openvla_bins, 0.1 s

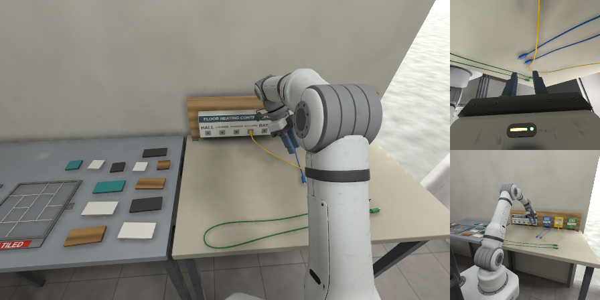R 242 -10 689, 47 85 25, 60 -51 62, 32. Base. Head 14 40. Camera 559, 0 -77 -64

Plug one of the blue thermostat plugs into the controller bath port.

135 133 130 127 148 144 73 128 128 128 128 128
